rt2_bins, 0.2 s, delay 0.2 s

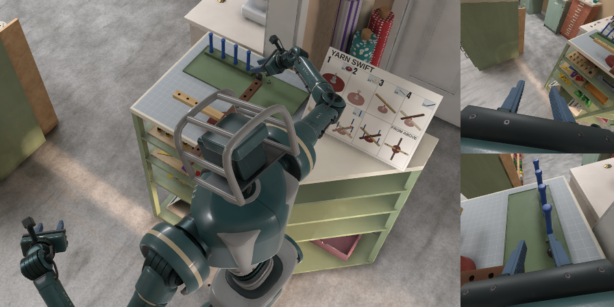R 495 -655 98, 76 13 -64, 16 -99 0, 41. L 449 326 225, 64 -52 -56, -64 -77 -1, 46. Base. Camera -410 543 1598, 38 -44 -81, -75 -66 1

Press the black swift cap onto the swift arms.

0 129 125 114 127 128 124 160 128 128 128 128 128 128 147 128 128 128
